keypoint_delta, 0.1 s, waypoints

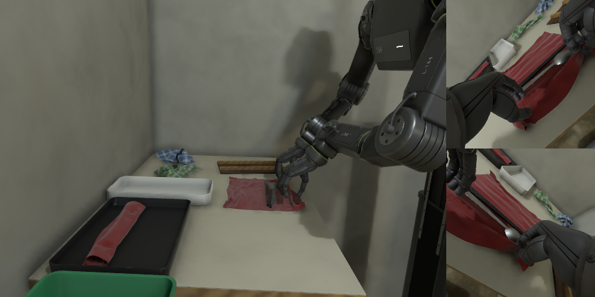R 217 351 1029, -1 100 -3, -100 0 8, 0, tips 14 39 102, 18 50 106, 3 45 103, -11 43 102, -23 45 92. L 209 339 876, 0 100 3, 99 1 -15, 23, tips 13 -21 104, 18 -57 106, 3 -57 105, -11 -58 102, -23 -59 92. Base. Camera 373, 1 24 97, 100 -2 0

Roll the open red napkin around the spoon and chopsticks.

R500501500500500500499499500t501512495i499487495m500499500r500500500l500500500 L508503511504501491498501507t500500500i500500500m500500500r500500500l500500500 B500500500
